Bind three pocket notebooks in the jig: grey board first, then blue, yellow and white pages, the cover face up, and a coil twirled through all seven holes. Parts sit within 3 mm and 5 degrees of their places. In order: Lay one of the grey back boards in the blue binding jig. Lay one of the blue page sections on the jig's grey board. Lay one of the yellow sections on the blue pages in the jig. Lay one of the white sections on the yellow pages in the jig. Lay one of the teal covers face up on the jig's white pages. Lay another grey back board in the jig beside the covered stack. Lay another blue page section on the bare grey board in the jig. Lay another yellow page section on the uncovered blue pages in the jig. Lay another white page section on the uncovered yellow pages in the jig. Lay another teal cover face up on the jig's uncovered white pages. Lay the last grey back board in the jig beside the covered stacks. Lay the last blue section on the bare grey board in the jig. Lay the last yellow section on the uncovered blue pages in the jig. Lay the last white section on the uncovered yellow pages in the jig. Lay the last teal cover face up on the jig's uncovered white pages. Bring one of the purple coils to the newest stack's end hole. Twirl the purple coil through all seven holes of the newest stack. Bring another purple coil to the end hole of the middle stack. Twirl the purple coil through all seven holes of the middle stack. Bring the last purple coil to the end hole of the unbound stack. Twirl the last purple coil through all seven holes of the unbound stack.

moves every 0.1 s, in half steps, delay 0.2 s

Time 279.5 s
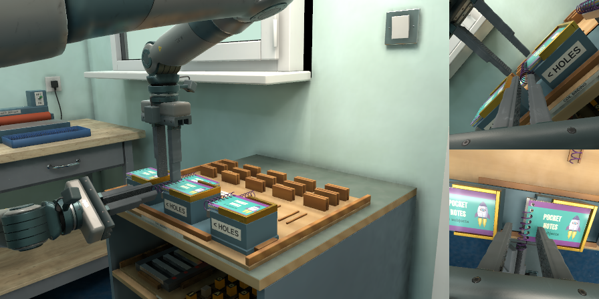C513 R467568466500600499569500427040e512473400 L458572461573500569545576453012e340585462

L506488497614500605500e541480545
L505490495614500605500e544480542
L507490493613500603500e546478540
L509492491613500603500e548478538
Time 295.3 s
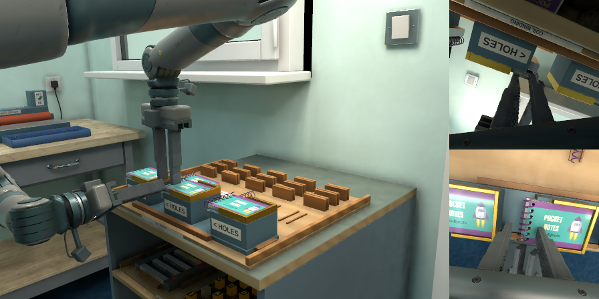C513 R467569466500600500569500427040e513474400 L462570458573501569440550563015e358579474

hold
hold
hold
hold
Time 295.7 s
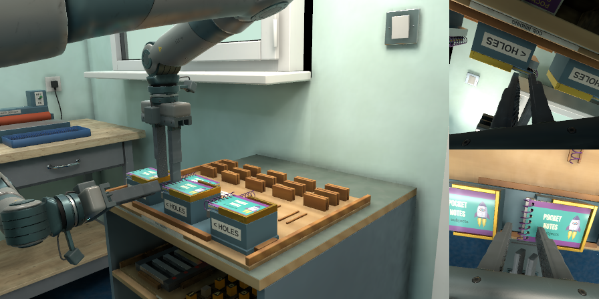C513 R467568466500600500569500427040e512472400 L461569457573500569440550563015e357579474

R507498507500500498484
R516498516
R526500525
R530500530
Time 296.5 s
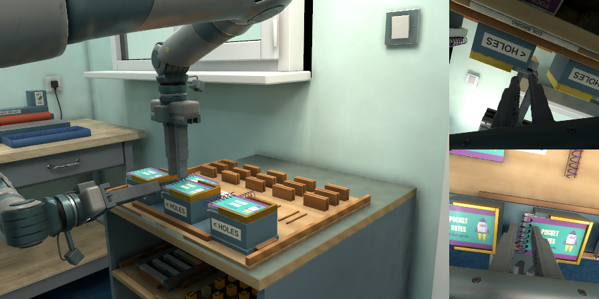C513 R473568473500600500569500427024e511474402 L461570457572500569440550563015e357579474

R517510518
R508514511
R497510508
R491506507
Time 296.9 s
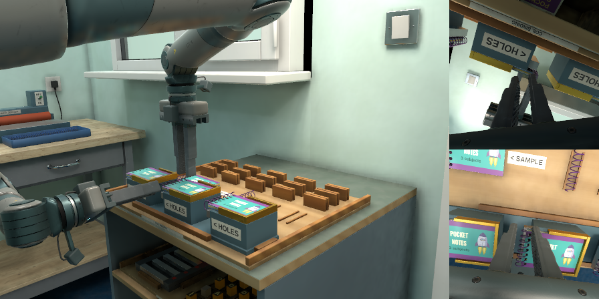C513 R476570477500600500569499427024e510477403 L461570457572500569440550563015e357579474

R491500505
hold
R498498500
hold
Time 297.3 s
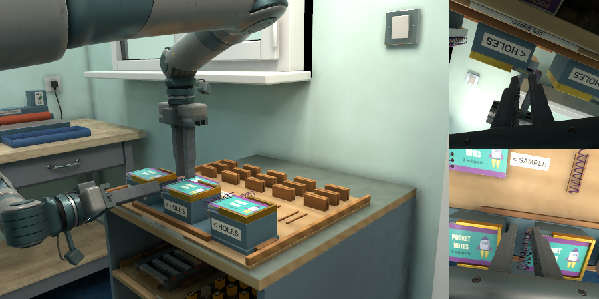C513 R475570478500600500569499427024e509478404 L460570457573500569440550563015e357579474

hold
hold
hold
hold
R500498498
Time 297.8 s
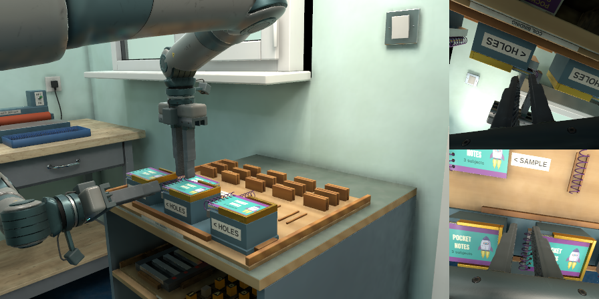C513 R475570478500600500569500427024e509478405 L461570456573500569440550563015e357579474

hold
hold
R498498498
hold
hold
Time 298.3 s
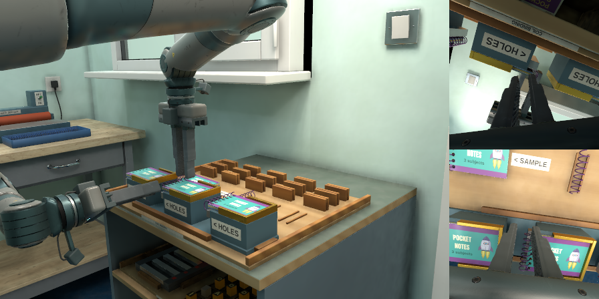C513 R475570478500600500569500427024e509478405 L461570457573500569440550563015e357579474

hold
R500498498
R500494498500500500516
R501478496
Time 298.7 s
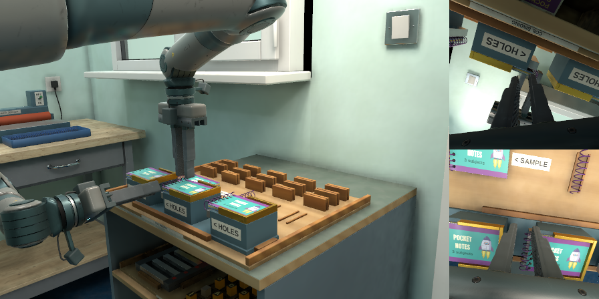C513 R475570478500600500569500427024e509478405 L461570457573500569440550563015e357579474

R509460493
R540450482
R575452469 L497498494493500491500
R607464457 L486500488461500463500e482510486
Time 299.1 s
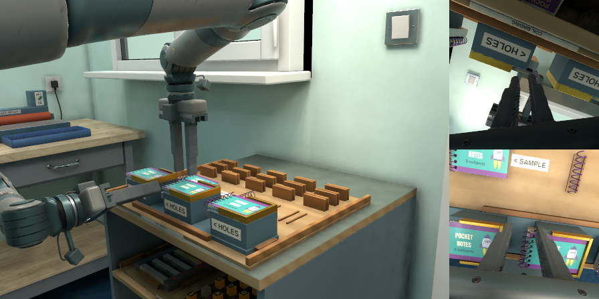C513 R476566478501600500569499427040e510475403 L460570457573500569440550563015e357579474

R628476448 L475502479428500431500e462520471
R638482445 L466502474402500409500e446526457
R640486444 L462502471391500398500e441528450
R640490444500500500500 L460502471386498395500e438526448
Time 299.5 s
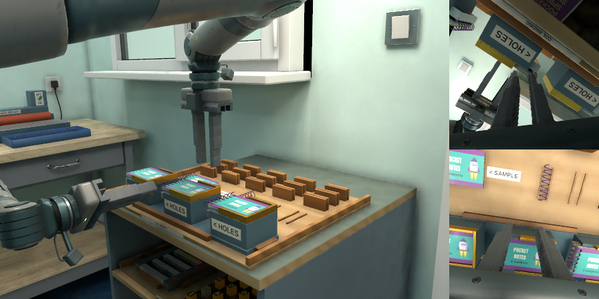C513 R495561471500600500569500427040e519473392 L458570454573500569459581543015e353582470

R640498444 L458504472386498393500e441522450
R638516447 L460504471384498391500e443520451
R632534449 L460504473386498391500e443516453
R621552453 L460504473386500393500e445514455
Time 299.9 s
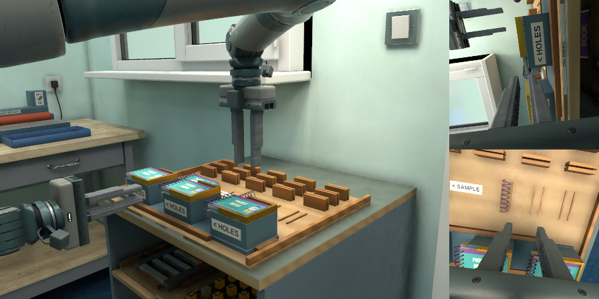C513 R517561463500600500569500427040e527474380 L451571450572500569516597483015e343586461

R605560457 L462504475393500400500e450510460
R584554466 L471502482423500428500
R561540475
R536524485 L493498495484500484500
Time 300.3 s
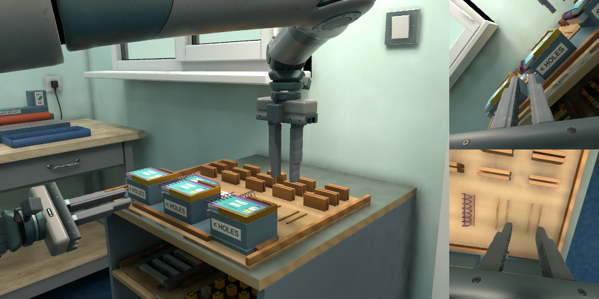C513 R536570456499600500569500427040e532481374 L446572446573500569559552438015e335588455

hold
hold
hold
hold
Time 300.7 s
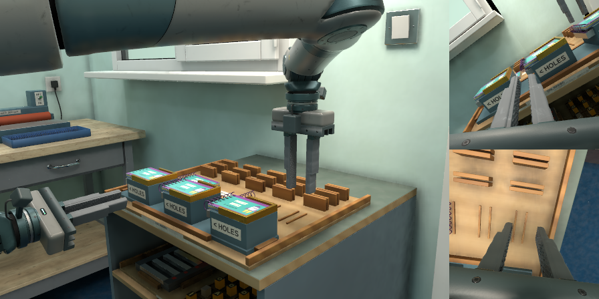C513 R540573454500600500569500427040e532483372 L445572446573500569562543434015e334588454

hold
hold
R498496500
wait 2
B500504500
B500515500
B500530501
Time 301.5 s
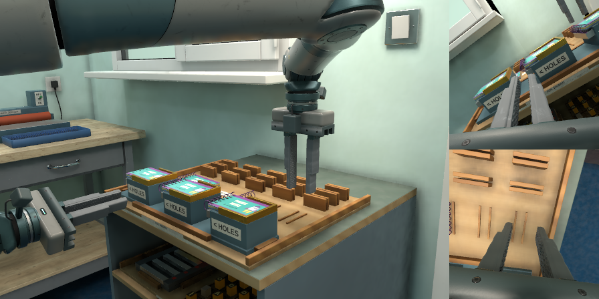C513 R540573454500600500569500427040e532483373 L445572446573500569562543434015e333588454

R491496505500500500500 B500544501
B500554502
B499559502
B499558501
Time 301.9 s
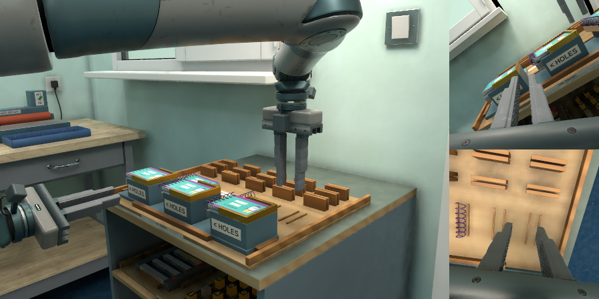C513 R531573465500600500569500428040e521483386 L435571456572500569562543435015e321588466

B500552501
B500542501
B500528501
R503500494 B500512500
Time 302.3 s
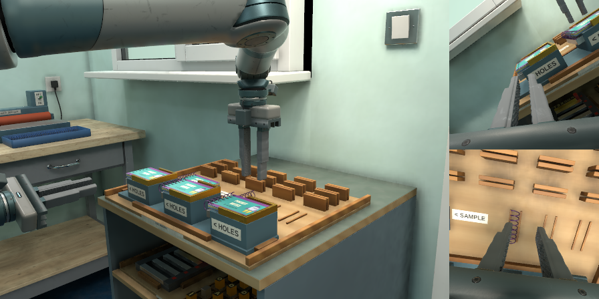C513 R513572483500600500569500428040e505483402 L418572473572500569563543435015e306588482

hold
hold
hold
L494500503
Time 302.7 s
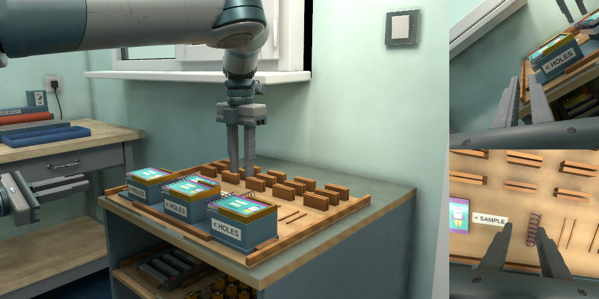C513 R510573486500600500569500428040e503483404 L415571477572500569563543435015e304588484

hold
hold
hold
hold
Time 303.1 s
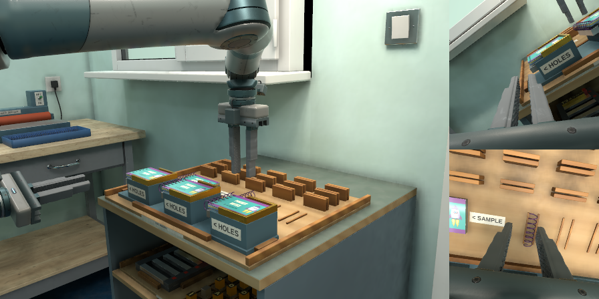C513 R510573486500600500569500428040e503483404 L415572477572500569563543435015e303588484

hold
hold
hold
R505514491
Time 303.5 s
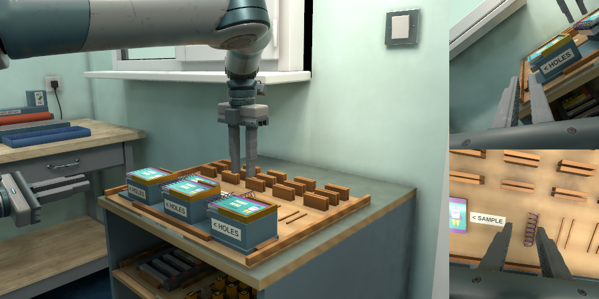C513 R510573486500600500569500428040e503483404 L415572477572500569563543435015e303588484

R510532483
R513552478500502500500
R513562478
R508562485
R503556492
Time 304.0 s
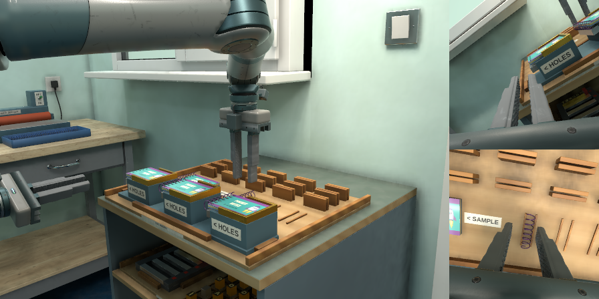C513 R512578484500600500569500428040e504487402 L415572477572500569563543435015e303588484

R499536496500500498500
hold
hold
hold
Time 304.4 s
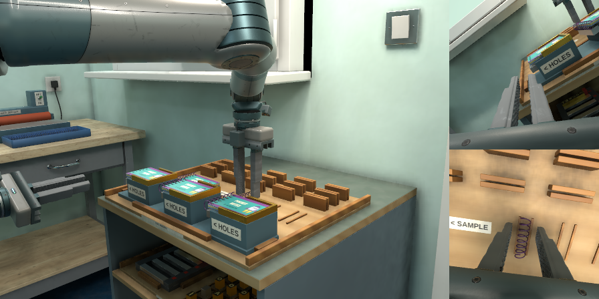C513 R513587483500600500569500427040e504491403 L415572477572500569563543435015e303588484

hold
R498498498500500500478 L498498498500500500519
hold
hold
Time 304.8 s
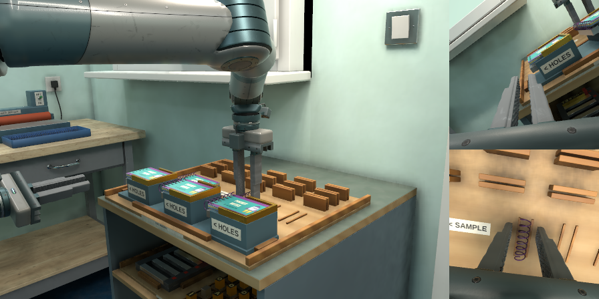C513 R513587483500600500569500427039e504491403 L415572477572500569563543435017e303588484

hold
R500486500 L500500498481500482500
R500464500 L502500498451500452500e497504490
R492428499502500502500 L503498495419500424500
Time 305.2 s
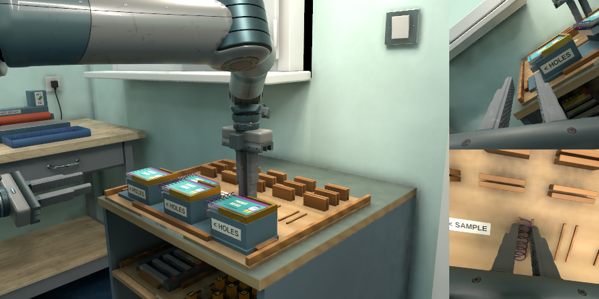C513 R513587483500600500569500427020e504491403 L415572477572500569563541434034e303588484

R478388501505500503500 L503498495400500407500e491506479
R444372502511500509500 L503498494393500400500
R398378504519500518500e515438449 L505498493391500398500e493506477
R355406504526500527500e518458439 L503500494391500396500
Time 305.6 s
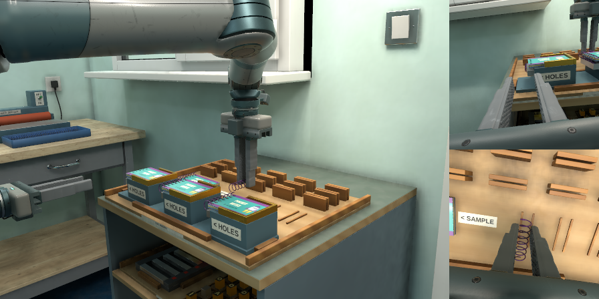C513 R510573483499600502569503427020e505483399 L416571476572500569567476430034e302589480

R327432506533500532500e519484437 L505500495391500396500
R313456506535500534500 L505500495391500396500
R305476507535500535500 L505498493391500398500e492506473
R303490505537500537500 L503498495407500414500
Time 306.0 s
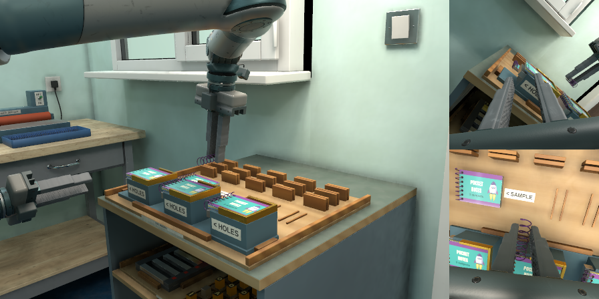C513 R486560484485597518567524429020e508478389 L417572475572500569533412466034e300590476

R301498505537500537500 L501498496440500444500
R303502505537498537500
R305502505537498537500e503564494 Le502500498
R325506504533498534500
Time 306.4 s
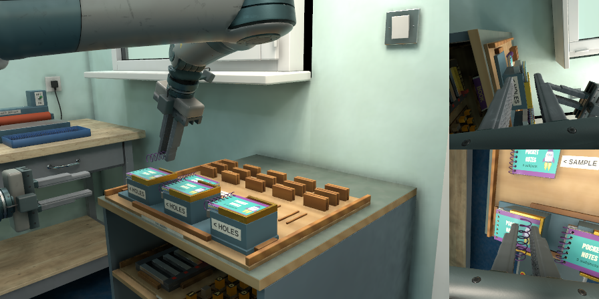C513 R455559485467587537560549437020e510485384 L417572475572500569496400504034e299591472

R357516504526498529500
R402532504519500522500
R442548504
R474556504
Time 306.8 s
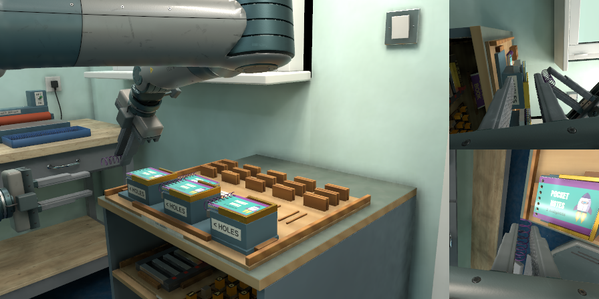C513 R431562486454574549551567446020e510495385 L417572475572500569495400505034e299591472

R490558501
R498546500
R500528500
hold
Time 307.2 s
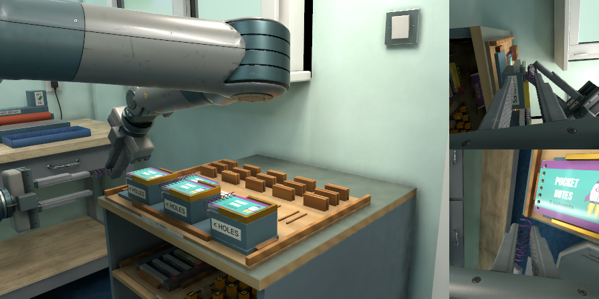C513 R428571486452572551549570448020e509503385 L417572475572500569495400505034e299591472

hold
hold
hold
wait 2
L496500501
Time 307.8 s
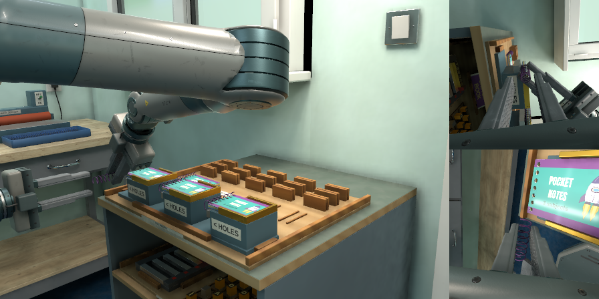C513 R428572486452572551549570448020e509505385 L417572475572500569495400505034e299591472

hold
hold
L498498500
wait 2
L509496505500502500500
L518492512
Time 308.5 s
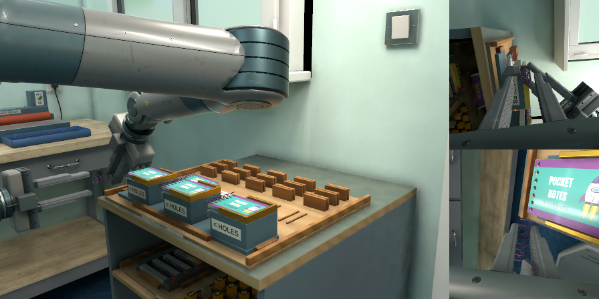C513 R428572486452572551549570448020e509505385 L417572475572500569495400505034e299590473

L527492520
L530494526e528498526
L530498528e528498528
L526498525
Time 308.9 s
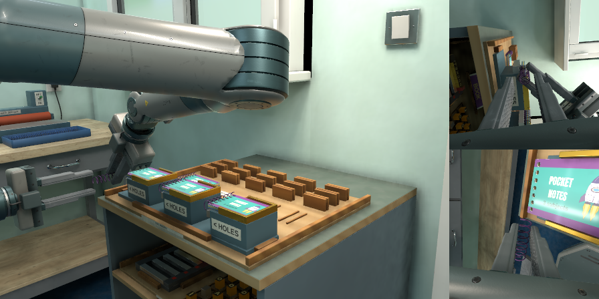C513 R428572486452572551549570448020e509504385 L420571477573500568495400505034e301590475

L516498516
hold
L502498502
hold
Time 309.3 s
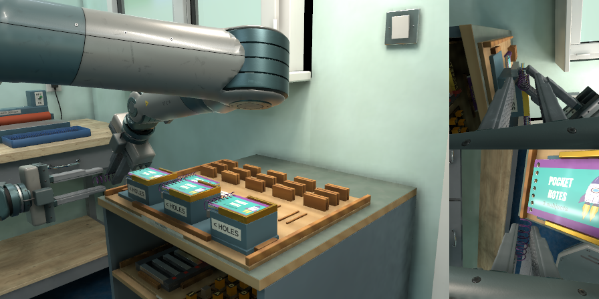C513 R428572486452572551549570448020e509505385 L424571481573500568495400505034e304590477

hold
L498500500500500500484
hold
hold
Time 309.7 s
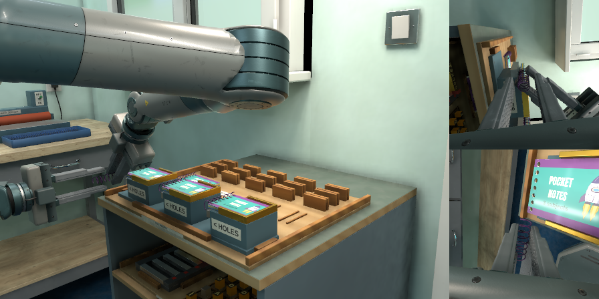C513 R428572486452572551549570448020e509504385 L424571481573500568495400505020e305590478

L498498498
hold
hold
R498500498500500500520
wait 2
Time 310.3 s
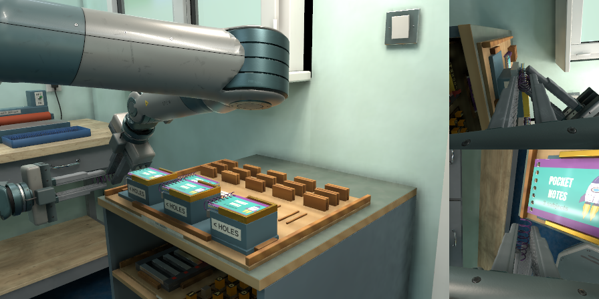C513 R428572486452572551549570448020e509505385 L424571481573500568496400505019e305590478

R498498500
R501490496
R507478491
R511468488495500495500e504458501
R513462494484498484500e498432533
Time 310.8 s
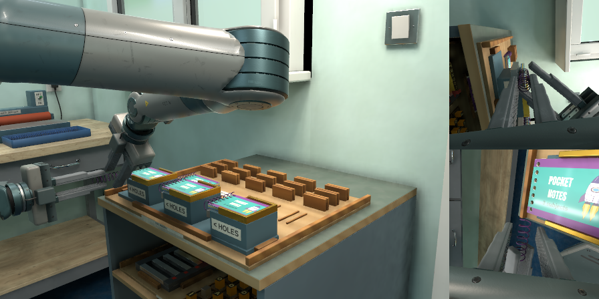C513 R429572486452572551549570448040e509504385 L424571481573500568496400505019e305590477

R510466503472498472500e484408577
R508476515461498463500e466398616
R505484522456500458500e448394636 Le501496504
R503486524451500454500
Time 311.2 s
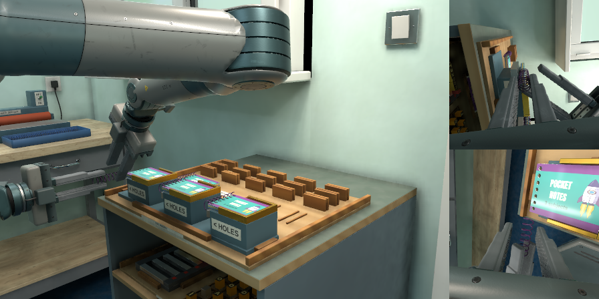C513 R431567485459580544555560442040e508492393 L424571481573500568496400505019e305590477

R510492525451500454500
R518494528451500454500
R526502527456500458500
R532508524465500465500
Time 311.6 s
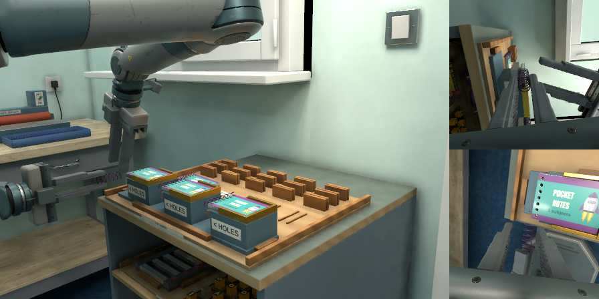C513 R432565490480596520566528431040e496477416 L424571481573500568495400505019e305590478

R527510517476500475500
R519506509
hold
hold
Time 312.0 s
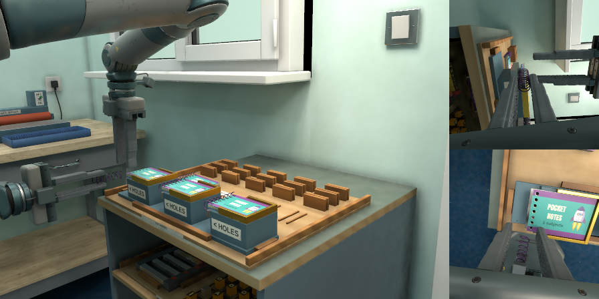C513 R437567494498600501569502428040e486473429 L424571481573500568495400505019e305590478

L500498498
hold
hold
hold
hold
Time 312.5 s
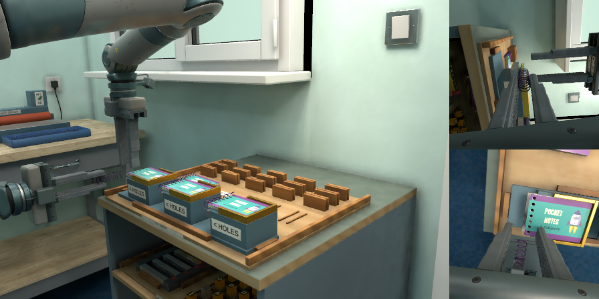C513 R437567494500600500569500428040e485473429 L424571481573500568495400505019e305590478

R500500498
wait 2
R499504496500500500460 L504502501
R499508494 L509506505
R499508494498500500500 L511506509
L511504509
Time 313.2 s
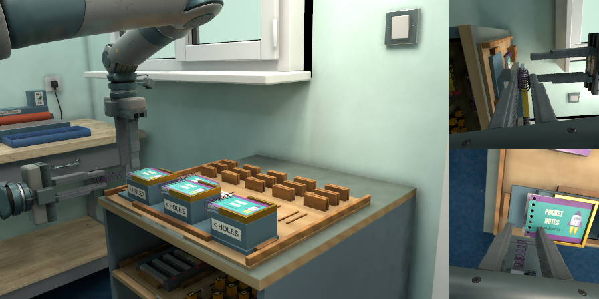C513 R437568494500600500569500428010e485473429 L425571482573500568496400505019e305590478

L509500507500500498500
R500500498 L509498505
L506498503
L504498501505500503500
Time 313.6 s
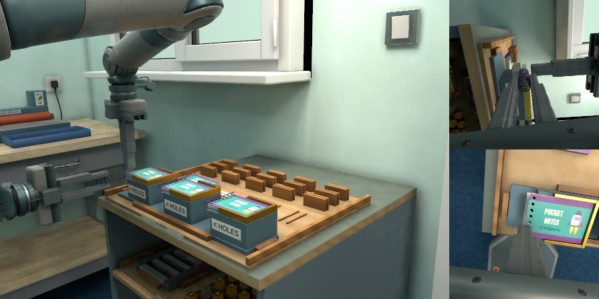C513 R437569494500600499569500428000e485474429 L426572483573500568495400505019e306590479

L502498500525500523500
L500498498548500544500e513496522
L500498498565500560500
L500498500572500569500e521492533
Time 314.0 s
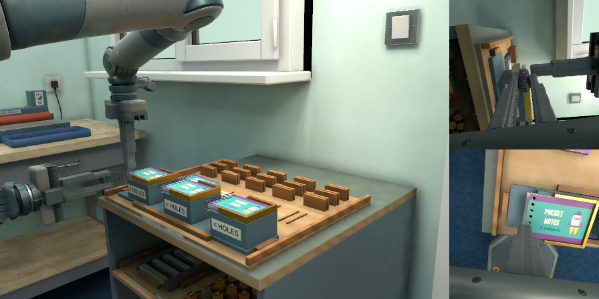C513 R438569494500600499569500428000e485474429 L427572484573500568501400499019e307590480

L500500500574500570500
L500500500577500572500e523490533
L500500498577500572500
L500498500577500572500e525490533
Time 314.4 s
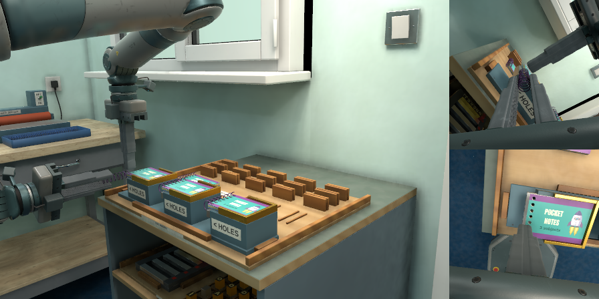C513 R438569494500600499569500428000e485474429 L427572484573500569536415462019e310589484

L502498500577500572500
L502498500577500572500e525488533
L502498498577502572500
L500498500579500572500e524488531
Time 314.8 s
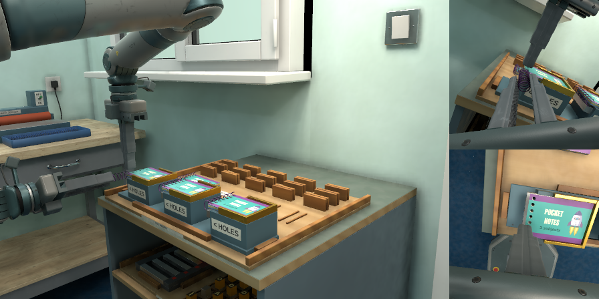C513 R438569494500600499569500428000e485474429 L427572484573501569562458434019e313587489

L500498500588500581500
L500498500597500589500e533484536
L500498500605500599500
L502498500609500602500e538478541
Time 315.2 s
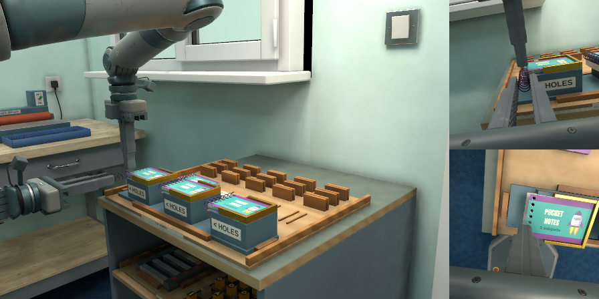C513 R438569494500600499569500428000e485474429 L428572484573500569568518428019e317585494

L502498500611500604500
L500498500611500604500e542478541
L500498500611500604500
L500498500611500604500e544476540
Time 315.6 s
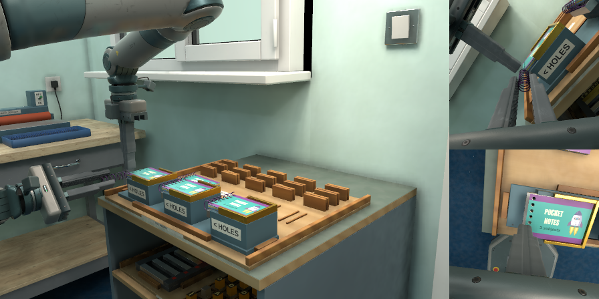C513 R438569494500600499569500428000e485474429 L428572485572500569537584461019e322582500

L502498500611500604500
L502498500611500604500e548472538
L502498500611500604500
L502498500611500604500e550468538
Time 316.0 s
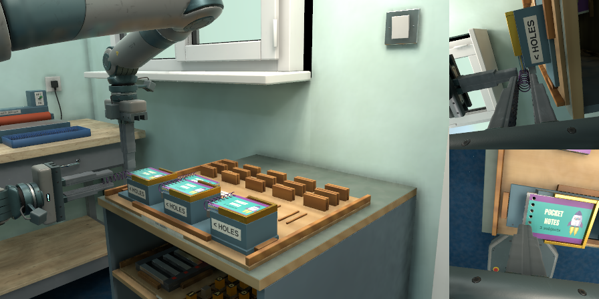C513 R438569494500600499569500428000e485474429 L428572485572500569482596519019e329578505

L502498500611500604500
L502498500611500604500e553464535
L502498498611500604500
L502498498611500604500e559460532
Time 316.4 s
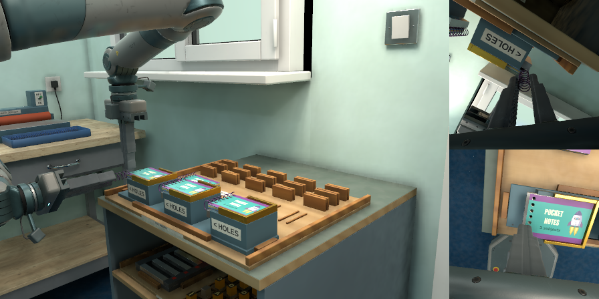C513 R438569494500600499569500428000e485474429 L428572485572500569438545565019e337573511

L502498500609500604500
L500498500609500604500
L500498500609500604500e545466522
R500502498 L500498500607500600500e528478514
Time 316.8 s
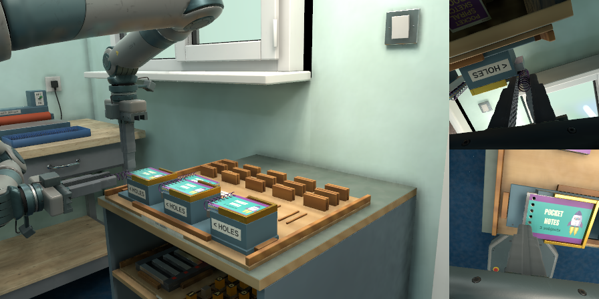C513 R438569494500600499569500428000e485474429 L429572485572499569436464567019e346567515

R500506498 L500498500588500583500e507492507
R498508498 L500498498565500560500e490504499
R498506498 L500498498537500535500
hold
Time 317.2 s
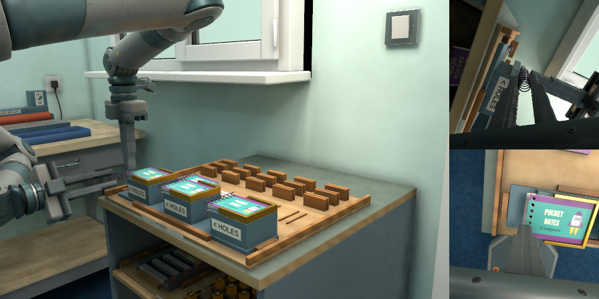C513 R438569494500600499569500428000e485475429 L429572486573500569470410531019e349565517

R499502496
hold
hold
hold
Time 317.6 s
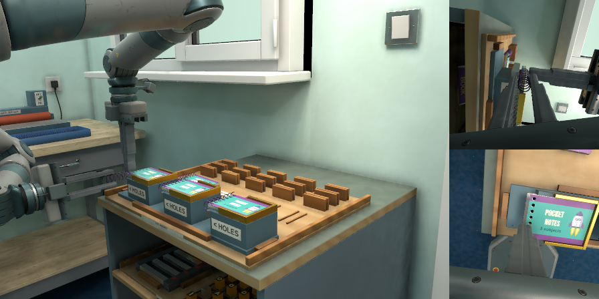C513 R438570494500600500569500428000e485475429 L429572485573500569481404520019e348566516

L500498498500500500510
hold
hold
hold
L500498498481500482500
